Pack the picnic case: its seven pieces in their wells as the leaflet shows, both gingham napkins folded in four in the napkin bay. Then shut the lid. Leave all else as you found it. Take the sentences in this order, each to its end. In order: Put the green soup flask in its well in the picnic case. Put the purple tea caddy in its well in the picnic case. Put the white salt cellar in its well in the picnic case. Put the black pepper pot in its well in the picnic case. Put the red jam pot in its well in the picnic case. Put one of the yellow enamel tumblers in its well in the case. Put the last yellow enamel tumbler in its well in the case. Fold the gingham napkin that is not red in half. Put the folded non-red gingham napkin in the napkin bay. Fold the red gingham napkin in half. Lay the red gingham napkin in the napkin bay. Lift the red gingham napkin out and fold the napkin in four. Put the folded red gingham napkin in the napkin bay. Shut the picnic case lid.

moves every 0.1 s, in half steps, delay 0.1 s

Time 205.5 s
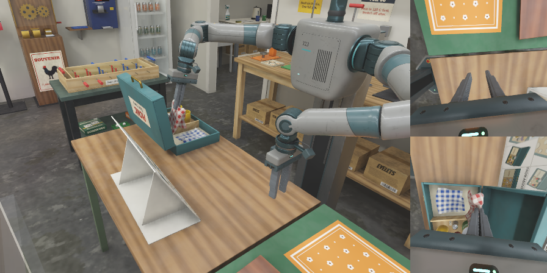C529 R469632550479597488417475450002e498560642 L564657433499600500422499437042e635564393

R501622506494496510500e507548510
R518624514494500510500
R542612528495500507500
R565598542496500506500
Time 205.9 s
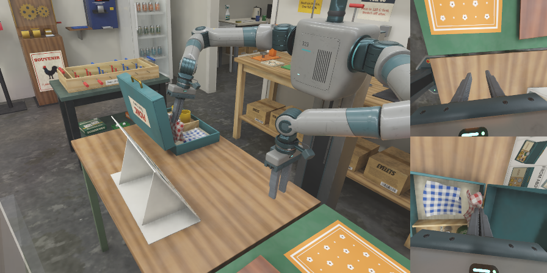C529 R467652551474595483422469446002e500568644 L564658433500600500422499437042e635564393

R583584553
R588572560
R581554554
R565536544
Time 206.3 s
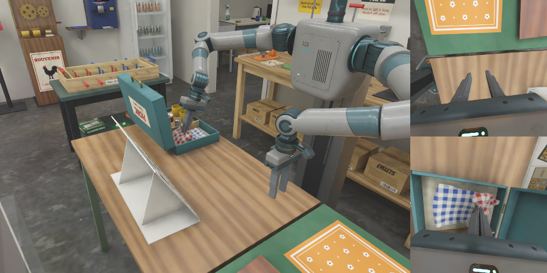C529 R482670561472594482423466447002e506577654 L564657433499600500422499437042e635564393

R541518525499500498500
R519506511
hold
R503498501
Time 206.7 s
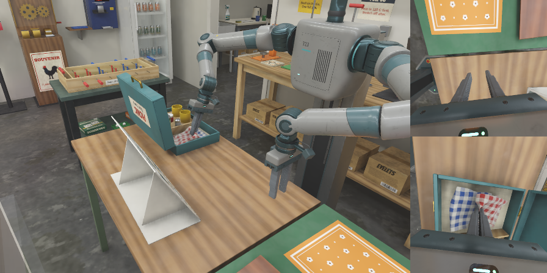C529 R488674565472594481422466447002e508578657 L564657433499600499422499437042e635564393

hold
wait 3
R504500498
hold
hold
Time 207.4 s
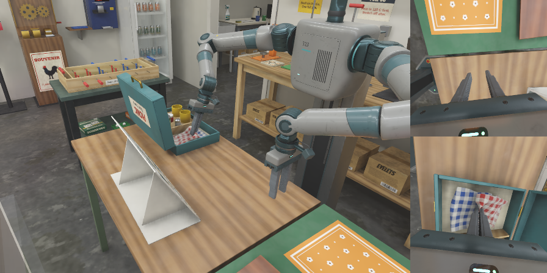C529 R488674565472594481422467447002e508578657 L564658433500600500422499437042e635564393

hold
R503496501499500503523
R503494501
R504492503
R504488503500500500500
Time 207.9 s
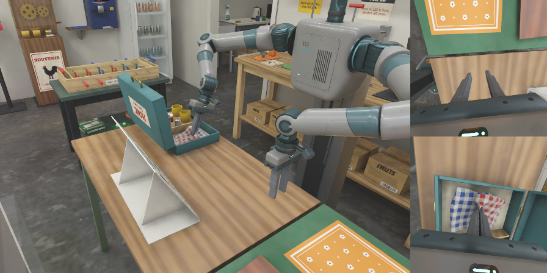C529 R489674565472594481423466447002e509578657 L564658433500600500422499437042e635564393

R510462506501498497500
R516432510503498496500e502464514
R520400515506498490500e502446517
R519386513510500484500
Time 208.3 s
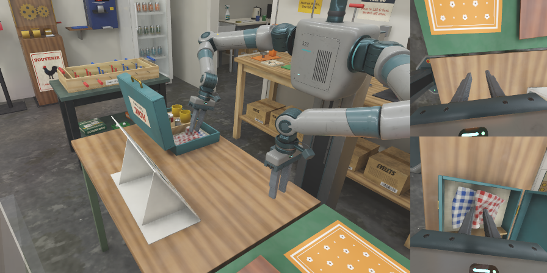C529 R490668566473594481423467446025e509575659 L564658433500600500422499437042e635564393

R499402507510500484500
R478424500510502489500
R454422497
R445402496503502496500
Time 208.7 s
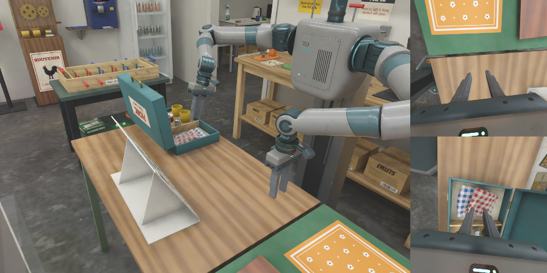C529 R489650568481597487420477445025e508565659 L564658433500600499422499437042e635564393

R436386495501500497500
R432384497
R424388494e485458478 Le498504501
R417394493502498499500
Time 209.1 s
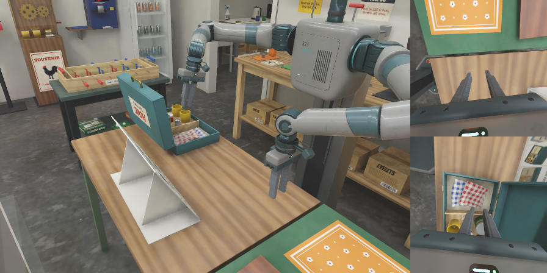C529 R479633567482598488419478445025e508560659 L564658433500600499422499437042e635564393

R409398490
R404404490
R402408489
R398412487500498500500
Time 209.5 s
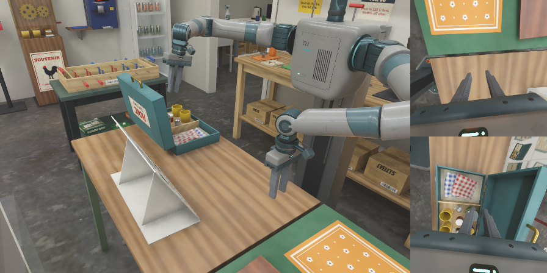C529 R463615566483598488420480444025e504554653 L564658433500600500422499437042e635564393

R396416486502498499500
R393420480
R391426477503500501500e468458409
R394434473e467460398 Le494496501
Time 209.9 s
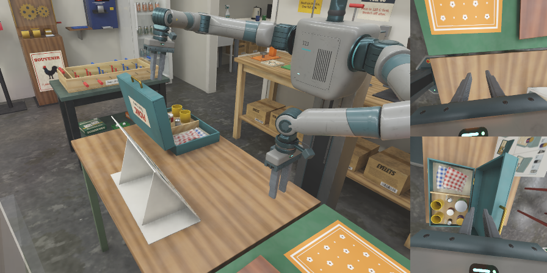C529 R441598563485598488420481443025e497547638 L564658433500600499422499437042e635564393

R410460474503502501500
R434486478
R463504487
hold
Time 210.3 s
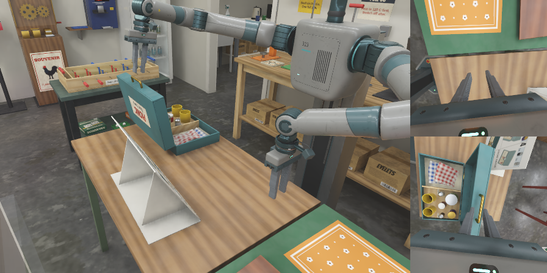C529 R427592558487599489420483443025e494543627 L564658433500600499422499437042e635564393

hold
hold
hold
R496526497500500500514
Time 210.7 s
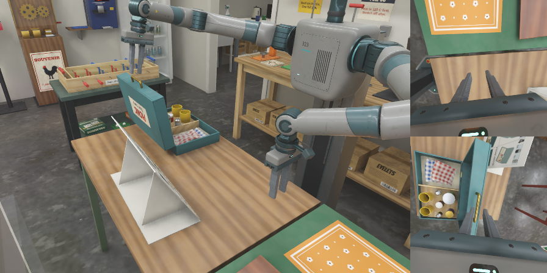C529 R425593558485598490420482443025e493543625 L564657433499600499422499437042e635564393

R491550495
R491562495502502499500
R491552495
R497532499
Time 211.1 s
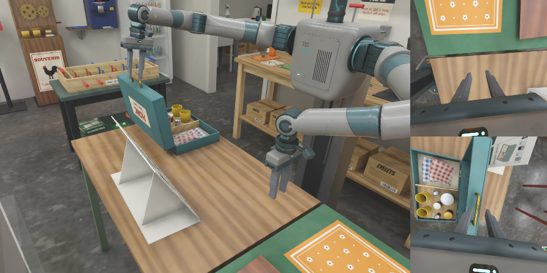C529 R423601557486599490419483444039e493548623 L564658433500600500422499437042e635564393

hold
R503500501
hold
hold
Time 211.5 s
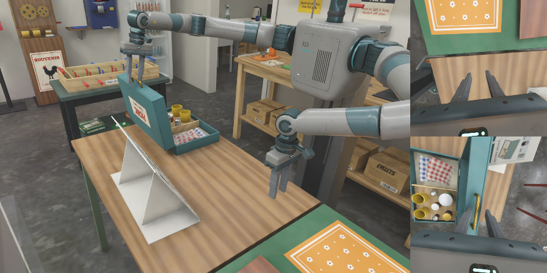C529 R423604557486598491419483444039e493548623 L564658433500600499422499437042e635564393

R502498499500500500468
hold
hold
hold
